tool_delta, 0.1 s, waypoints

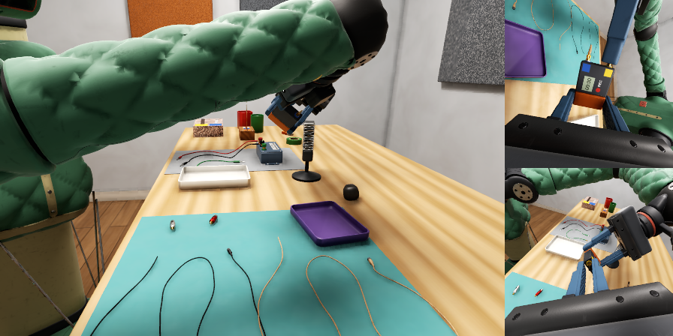R 64 57 575, -24 48 85, 83 -35 43, 13. L 61 100 640, -59 61 -53, -77 -63 14, 49. Camera 285, 0 31 95, 100 0 0

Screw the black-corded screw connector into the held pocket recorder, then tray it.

R500501500501500445500 L500500500500500501491
